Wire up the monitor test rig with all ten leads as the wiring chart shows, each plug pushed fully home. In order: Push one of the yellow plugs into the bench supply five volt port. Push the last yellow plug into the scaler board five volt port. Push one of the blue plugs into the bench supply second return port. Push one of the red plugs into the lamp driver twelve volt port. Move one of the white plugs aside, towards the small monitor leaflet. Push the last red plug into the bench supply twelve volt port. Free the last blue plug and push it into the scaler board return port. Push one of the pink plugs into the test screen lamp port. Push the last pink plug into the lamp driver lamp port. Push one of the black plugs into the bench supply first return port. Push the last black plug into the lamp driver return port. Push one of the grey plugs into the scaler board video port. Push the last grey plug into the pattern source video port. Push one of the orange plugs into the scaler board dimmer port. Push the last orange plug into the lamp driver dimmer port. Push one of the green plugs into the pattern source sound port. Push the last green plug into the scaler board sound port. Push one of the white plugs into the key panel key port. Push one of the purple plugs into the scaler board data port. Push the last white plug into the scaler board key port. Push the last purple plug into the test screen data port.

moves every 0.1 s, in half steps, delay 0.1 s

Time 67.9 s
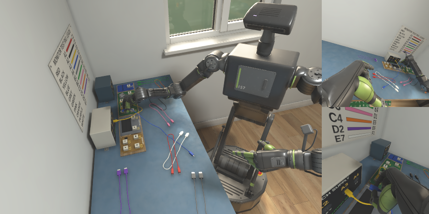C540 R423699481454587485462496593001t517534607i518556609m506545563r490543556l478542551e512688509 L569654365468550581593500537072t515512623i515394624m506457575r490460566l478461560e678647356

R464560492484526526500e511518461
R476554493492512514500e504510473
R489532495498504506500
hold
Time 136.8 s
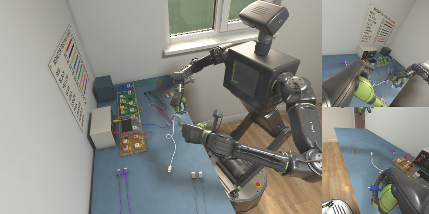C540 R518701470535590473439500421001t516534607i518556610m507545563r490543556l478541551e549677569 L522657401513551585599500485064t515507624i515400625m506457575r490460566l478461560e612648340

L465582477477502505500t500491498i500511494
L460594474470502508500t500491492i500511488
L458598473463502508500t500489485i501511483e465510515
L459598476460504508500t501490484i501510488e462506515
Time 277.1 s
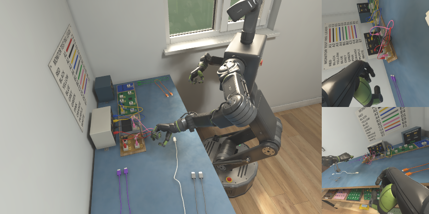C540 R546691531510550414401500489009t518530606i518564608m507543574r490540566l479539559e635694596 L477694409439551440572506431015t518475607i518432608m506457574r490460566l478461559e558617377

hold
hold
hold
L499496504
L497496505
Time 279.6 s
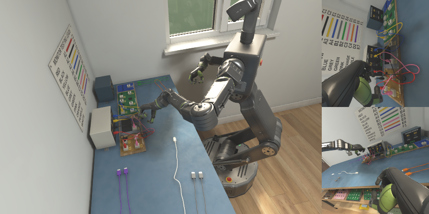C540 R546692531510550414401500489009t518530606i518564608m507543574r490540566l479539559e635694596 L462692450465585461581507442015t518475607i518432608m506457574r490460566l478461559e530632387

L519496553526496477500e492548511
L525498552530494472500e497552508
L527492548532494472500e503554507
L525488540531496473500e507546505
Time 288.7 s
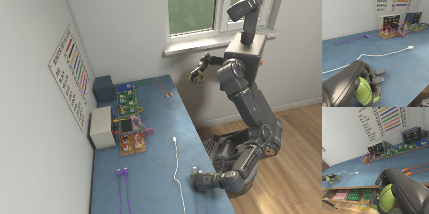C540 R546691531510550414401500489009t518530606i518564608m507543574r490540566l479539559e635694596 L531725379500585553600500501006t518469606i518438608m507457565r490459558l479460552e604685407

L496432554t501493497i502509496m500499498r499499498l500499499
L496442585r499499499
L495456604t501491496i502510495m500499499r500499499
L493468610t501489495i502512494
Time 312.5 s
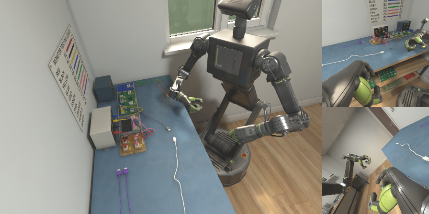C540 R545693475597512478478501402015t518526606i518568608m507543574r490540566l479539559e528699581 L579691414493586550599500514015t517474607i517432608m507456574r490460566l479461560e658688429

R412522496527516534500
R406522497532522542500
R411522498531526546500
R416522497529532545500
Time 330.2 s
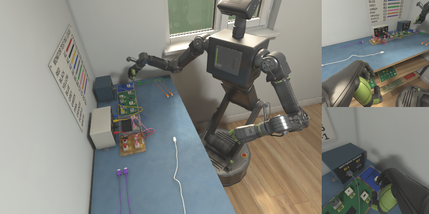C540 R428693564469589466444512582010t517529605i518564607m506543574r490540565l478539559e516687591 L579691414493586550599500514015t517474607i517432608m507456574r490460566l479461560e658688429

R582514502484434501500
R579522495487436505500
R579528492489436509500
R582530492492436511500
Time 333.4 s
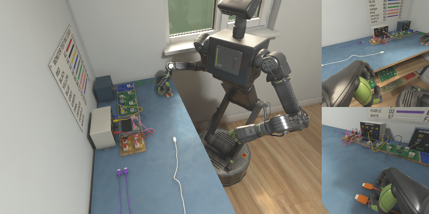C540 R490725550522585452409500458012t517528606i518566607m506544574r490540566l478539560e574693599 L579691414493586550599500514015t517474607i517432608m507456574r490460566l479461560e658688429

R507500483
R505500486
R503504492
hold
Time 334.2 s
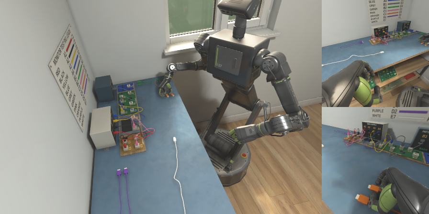C540 R492725546522585452409500458011t517528606i518565607m506544574r490540566l478539560e575692600 L579691414493586550599500514015t517474607i517432608m507456574r490460566l479461560e658688429

Ri501495500
hold
Ri500501500
Rt500503498i500496498m500500499r500500499l501500499
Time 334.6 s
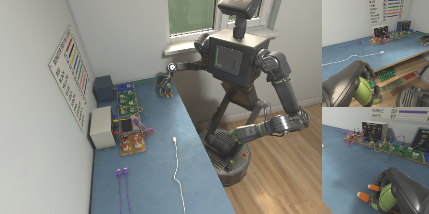C540 R491725546522585452409500458006t518531607i518560608m506544574r490540566l478539560e575692600 L579691414493586550599500514015t517474607i517432608m507456574r490460566l479461560e658688429

Rt500507496i501492496m500500497r500500497l501500497
Rt501510495i502489495
R499502502t500510495m500500497r500500497l501500497
Ri502489495m500500497r500500497l501500497
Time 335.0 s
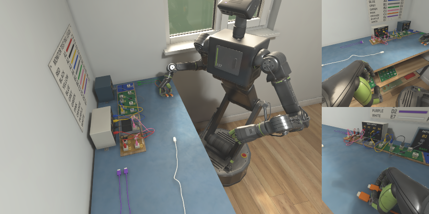C540 R491725546522585452409500458004t518532606i518560607m507544572r490540564l479539558e575692600 L579691414493586550599500514015t517474607i517432608m507456574r490460566l479461560e658688429

Rt500511495m500500497
Rm500500497r500500497l500500498
Rm500500497l500500498
R499498502t501513494i503487494m500500497r500501497l500501498
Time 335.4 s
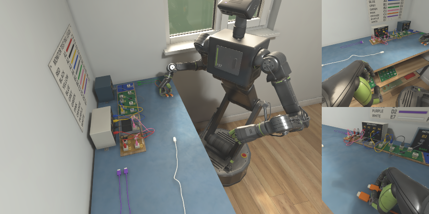C540 R491725546522585452409499458004t518533606i518559608m507544568r490540561l479539555e575692600 L579691414493586550599500514015t517474607i517432608m507456574r490460566l479461560e658688429

R499476502500498503500t501514492i503486492m500500497l500501498
R497450498499496512500t501513494i501487493m500500497r500501498
R489430485499492529500t500509496i499491495r500501498l500501499
R478426469501486547500t500507497i500492496m500501498l500501499
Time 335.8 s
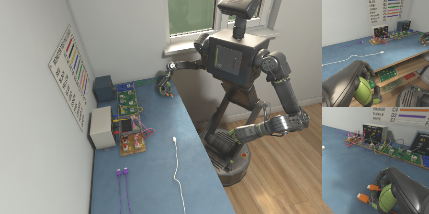C540 R491720546520585452410496457004t518533606i519559608m507544564r490541558l479540552e575691602 L579691414493586550599500514015t517474607i517432608m507456574r490460566l479461560e658688429

R467440457501482557500r500501499e497504498
R461460451504482560500t501509496i502491495r499501499l500501499e490500503
R460474449507482559500t501510495i502489494
R461480451510480559500t501512494i502488493
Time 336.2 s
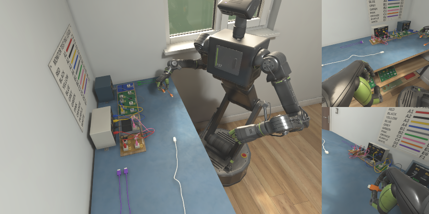C540 R484708538491588454423464446004t518533607i518559609m507545562r490542556l478541551e574692602 L579691414493586550599500514015t517474607i517432608m507456574r490460566l479461560e658688429

R460484452513478558500t501513493i502487492r500501500
R458486453517478556500t501515492i503485491
R454488455521478554500
R451490455523478553500e440508499
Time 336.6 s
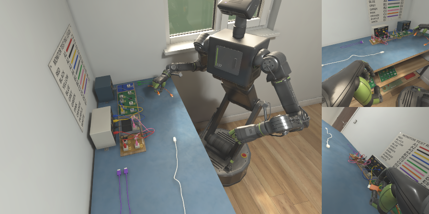C540 R474704528460582459453444432004t518533607i518559609m507545562r490543556l478542551e567694600 L579691414493586550599500514015t517474607i517432608m507456574r490460566l479461560e658688429

R445490456529476550500e425504498
R440492457535476544500
R432492457540476541500
R424494456545474537500
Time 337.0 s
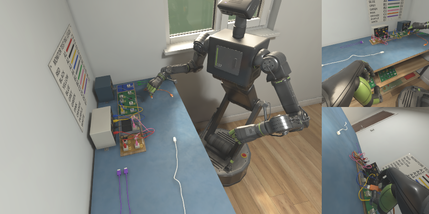C540 R460701518436570468491452413004t517533607i520559609m507545562r490543556l478542551e545694600 L579691414493586550599500514015t517474607i517432608m507456574r490460566l479461560e658688429

R415498454547474531500
R408506454546476525500e370466469
R411522459543480518500e391470457
R423540467535484513500
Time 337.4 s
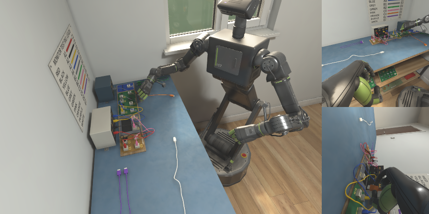C540 R443701509427564478513481403004t517533607i520559609m507545562r490543556l478542551e524689596 L579691414493586550599500514015t517474607i517432608m507456574r490460566l479461560e658688429

R446548479520490507500
R468546490508496503500
R488530496t502515492
Rt502513493i501487492
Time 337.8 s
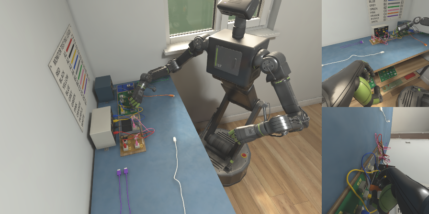C540 R429711505424563484521500402004t517533607i520559609m507545562r490543556l478542551e512686588 L579691414493586550599500514015t517474607i517432608m507456574r490460566l479461560e658688429

Rt502512494i501488493
Rt501507496i499492495r500500499
Rt501507497
Ri498492496
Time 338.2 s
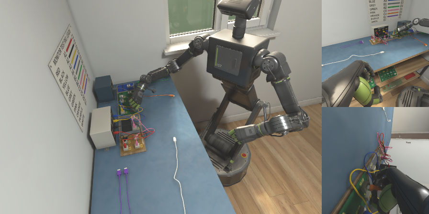C540 R429712505424563484521500402004t518533607i520559609m507545562r490543556l478542551e512686588 L579691414493586550599500514015t517474607i517432608m507456574r490460566l479461560e658688429

Ri500492496
hold
hold
R499496502495500507500
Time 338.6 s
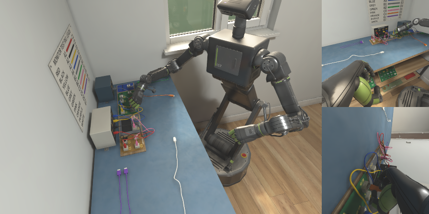C540 R429712505424563484521500402005t518533607i518559609m507545562r490543555l478542550e512686588 L579691414493586550599500514015t517474607i517432608m507456574r490460566l479461560e658688429

R499496502491500513500
R500498503486502520500
R500498503484502523500
R501498506486500520500
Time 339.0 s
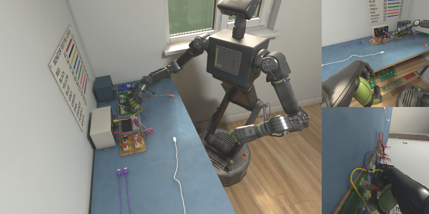C540 R428711505418553480520494402005t518533607i518559609m507545562r490543555l478542550e516688590 L579691414493586550599500514015t517474607i517432608m507456574r490460566l479461560e658688429

R499496504490500515500
hold
hold
hold
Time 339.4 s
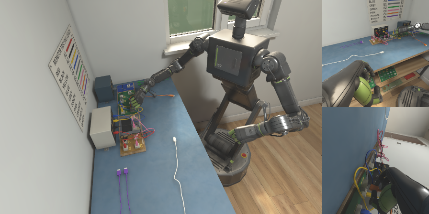C540 R428711505413544477521490403005t518533607i518559609m507545562r490543555l478542550e517688592 L579691414493586550599500514015t517474607i517432608m507456574r490460566l479461560e658688429

R502498501
hold
R503498502
R503496502
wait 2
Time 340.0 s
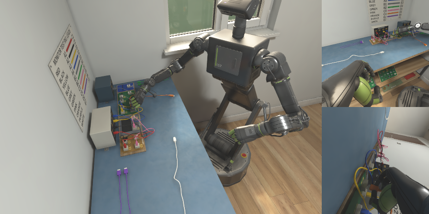C540 R428711505413544477521490403005t518533607i518559609m507545562r490543555l478542550e518688592 L579691414493586550599500514015t517474607i517432608m507456574r490460566l479461560e658688429

hold
R500500500t500511494i502490494m500500501r500500501
Ri502489494
R500502500t501512494i503488493
R501504498t501512494e507508493
R503504500i502488493r500500499e507508493
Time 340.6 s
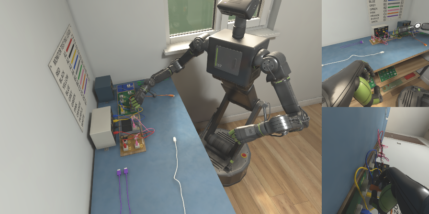C540 R428711505413544477521491403004t518533607i519559609m507545563r490543556l478542550e517688592 L579691414493586550599500514015t517474607i517432608m507456574r490460566l479461560e658688429

R502506501e504504498
R502508501t502514493i500486492e502502501
R503508500500500500500t503517491i501484490e501502498
Rt503519489i503482488e501502498
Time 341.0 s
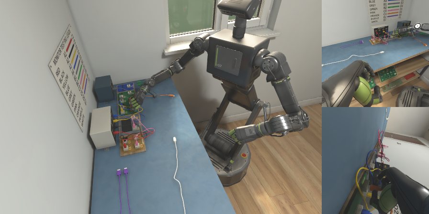C540 R428712505413544477521490403004t517533607i519559609m507545563r490543556l478542550e518689591 L579691414493586550599500514015t517474607i517432608m507456574r490460566l479461560e658688429

Rt504521487i505480486
Rt505523486i505478484
Rt505524485i505477483
hold
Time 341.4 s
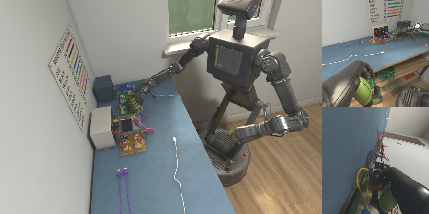C540 R428712505413543477521490403004t516533607i518559609m507545563r490543556l478542550e518689591 L579691414493586550599500514015t517474607i517432608m507456574r490460566l479461560e658688429

hold
R501508498
R502508497
R503510500
R502510504
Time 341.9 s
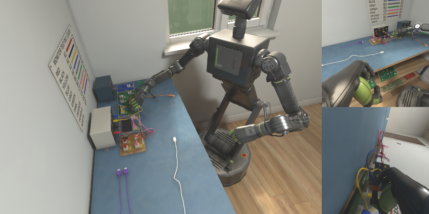C540 R428712505413543477521490403004t516533607i518559609m507545563r490543556l478542550e518689591 L579691414493586550599500514015t517474607i517432608m507456574r490460566l479461560e658688429

R503514502
R503516500
hold
hold
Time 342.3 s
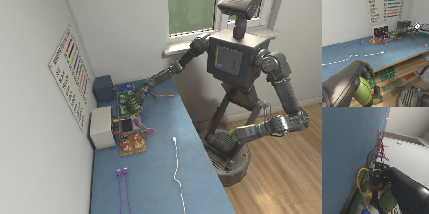C540 R428712505413543477521490403004t516533607i518559609m507545563r490543556l478542550e518689591 L579691414493586550599500514015t517474607i517432608m507456574r490460566l479461560e658688429

R502510501501500496500
R502508501499500492500
R502508501500500490500
R502508501500500490500
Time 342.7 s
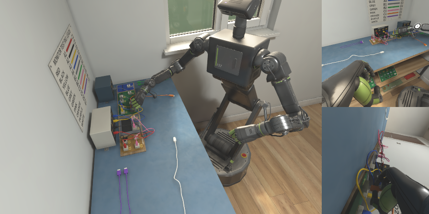C540 R428712505414546477521489403004t516533607i518559609m507545563r490543556l478542550e518689591 L579691414493586550599500514015t517474607i517432608m507456574r490460566l479461560e658688429

hold
hold
R502502501500500497500
R502496501
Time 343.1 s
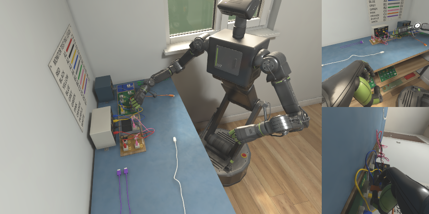C540 R428712505415548476520488403004t516533607i518559609m507545563r490543556l478542550e517689591 L579691414493586550599500514015t517474607i517432608m507456574r490460566l479461560e658688429

R502494501
R502492501t505523486i505479484m500500499
Rt503519489i504482488r500501499
Rt502514492i503486491m500501498l500501499
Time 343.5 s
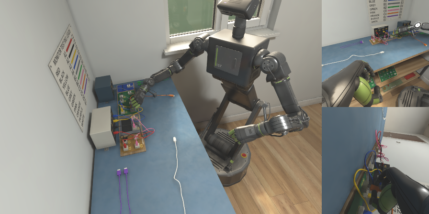C540 R428712505416549476520487403004t519533607i518559609m507545563r490543556l478542550e517688591 L579691414493586550599500514015t517474607i517432608m507456574r490460566l479461560e658688429

R500496500t501512493i502488493
Rm499500500l501500500
Rt501512494m500499501
R502498501504498501500
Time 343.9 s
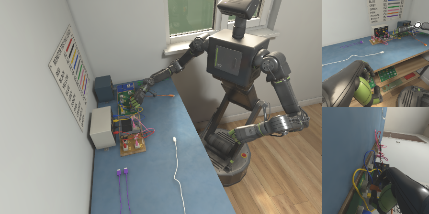C540 R428711505416549476520487403005t519532607i518559609m506546561r490544555l478542550e517688591 L579691414493586550599500514015t517474607i517432608m507456574r490460566l479461560e658688429

R500498503510498503500
R499496502512500504500
R499496502510500503500
hold
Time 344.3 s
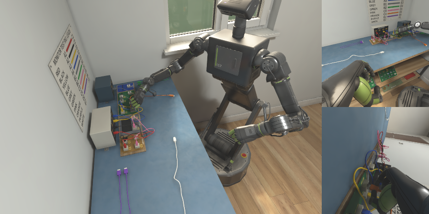C540 R428711505415549479521493402004t519532607i518559609m507545562r490544555l478542550e517688591 L579691414493586550599500514015t517474607i517432608m507456574r490460566l479461560e658688429

hold
hold
R503500502
R504502501
R504502501
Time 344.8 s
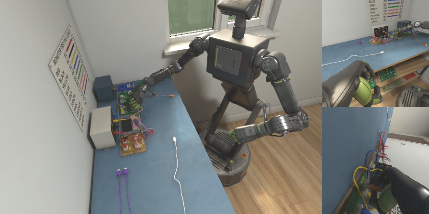C540 R428711505415549480521496402004t519532607i518559609m507545562r490544555l478542550e517688591 L579691414493586550599500514015t517474607i517432608m507456574r490460566l479461560e658688429

R502502501
R502504501t500512493r500500501l500500501
R502504501
R503508500t500514493i503487492
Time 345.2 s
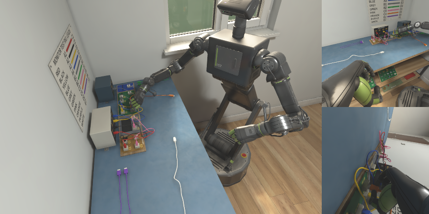C540 R428712505415549480521496402004t519533607i518559609m507545562r490544555l478542550e517688591 L579691414493586550599500514015t517474607i517432608m507456574r490460566l479461560e658688429

R503510500t500516492i503485491
Rt501518490i503483489
Rt503520488i502481487
Rt504522487i503479485
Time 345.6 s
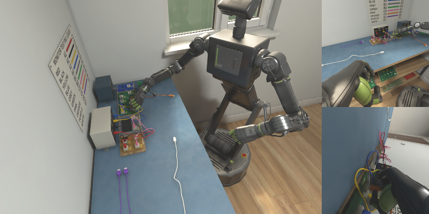C540 R429712505415549480521496402004t517533607i520559609m507545562r490544556l478542551e517689590 L579691414493586550599500514015t517474607i517432608m507456574r490460566l479461560e658688429

Rt504524485i504477483
hold
hold
R500506500
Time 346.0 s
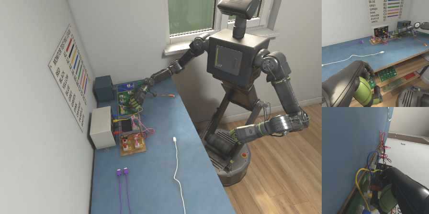C540 R429712505415549480521496402004t516533607i519559609m507545562r490544556l478542551e517689590 L579691414493586550599500514015t517474607i517432608m507456574r490460566l479461560e658688429

hold
hold
R499508504
R500510503
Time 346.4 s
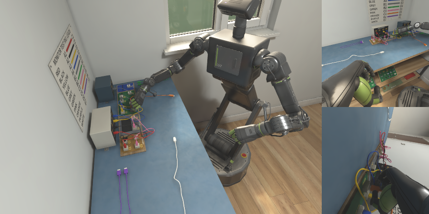C540 R429712505415549480521496402004t516533607i519559609m507545562r490544556l478542551e517689590 L579691414493586550599500514015t517474607i517432608m507456574r490460566l479461560e658688429

R502512501
hold
hold
R500508500
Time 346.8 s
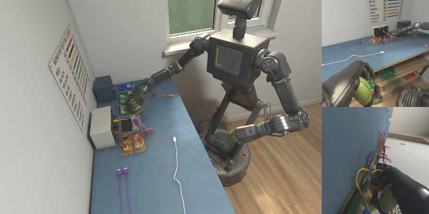C540 R429712505415549480521495402004t516533607i519559609m507545562r490544556l478542551e517689590 L579691414493586550599500514015t517474607i517432608m507456574r490460566l479461560e658688429

R499504502
R499498502
R499494502
hold
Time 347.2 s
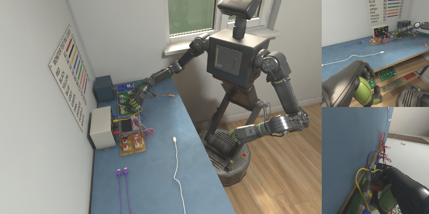C540 R429712505415549480521496402004t516533607i519559609m507545562r490544556l478542551e517688591 L579691414493586550599500514015t517474607i517432608m507456574r490460566l479461560e658688429

Rt504521488i504480486
Rt503516491i503483490m500501499r499500498l500500499
Rt502512494i502487493
Rr500500499
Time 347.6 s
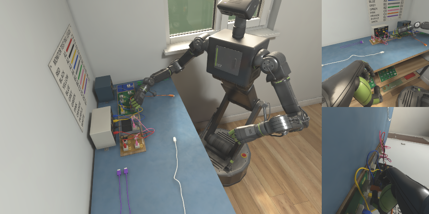C540 R428712505415549480521496402004t517533607i518559609m507546562r490544555l478542550e517688591 L579691414493586550599500514015t517474607i517432608m507456574r490460566l479461560e658688429

Ri503487492m500500501l501500501
hold
hold
hold
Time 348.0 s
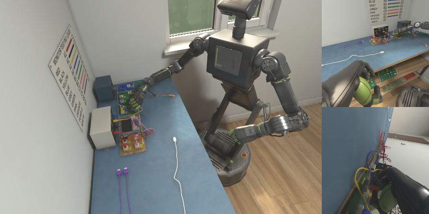C540 R428712505415549480521496402004t517533607i521559609m506546562r490544555l478542550e517688591 L579691414493586550599500514015t517474607i517432608m507456574r490460566l479461560e658688429

hold
hold
hold
R506498499
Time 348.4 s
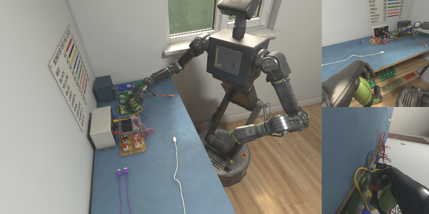C540 R428712505415549480521496402004t517533607i522558609m506546562r490544555l478542551e517688591 L579691414493586550599500514015t517474607i517432608m507456574r490460566l479461560e658688429

R510496497
R507498497
R504502498
R503504500
